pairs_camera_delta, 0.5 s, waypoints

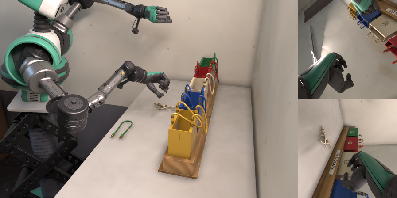R 77 -20 1242, 68 73 7, 44 -49 75, 10, tips 17 29 106, 18 65 108, 7 43 74, -10 41 66, -22 40 59. L 113 -374 1329, 99 8 9, -5 -41 91, 10, tips 18 -29 107, 18 -65 107, 7 -43 74, -10 -40 66, -22 -39 59. Base. Camera 641, -1 -91 -42

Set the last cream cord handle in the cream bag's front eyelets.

R: position x=-9 y=+3 z=+73 rotation rx=+9.3 ry=-1.9 rz=+18.7 grip=-1 thumb thumb_x=+0 thumb_y=+1 thumb_z=+0 index index_x=+0 index_y=+0 index_z=+0 middle middle_x=+0 middle_y=+0 middle_z=-1 ring ring_x=+0 ring_y=-1 ring_z=+0 little little_x=+1 little_y=-1 little_z=+1 | L: position x=+0 y=-16 z=+13 grip=-1 thumb thumb_x=+0 thumb_y=+0 thumb_z=+0 middle middle_x=+0 middle_y=+0 middle_z=+0 ring ring_x=+0 ring_y=+0 ring_z=+0 little little_x=+1 little_y=+0 little_z=-1 | base forward=+0 left=+0 turn_left=+0.0
